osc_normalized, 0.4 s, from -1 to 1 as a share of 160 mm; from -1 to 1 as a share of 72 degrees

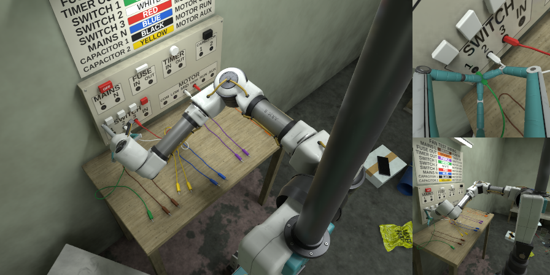R 734 72 92, 77 -15 -62, -64 -25 -73, 6, tips 0 -6 164, 11 4 168, -11 4 168. Base. Camera -17 295 1036, 44 -41 -80, -66 -75 1

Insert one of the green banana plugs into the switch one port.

[0.022, 0.006, 0.034, 0.006, -0.173, 0.051, 1.00, 0.000, 0.000, 0.000, 0.000, 0.000, 0.000, 0.000, 0.000, 0.000, 0.000, 0.000, 0.000]
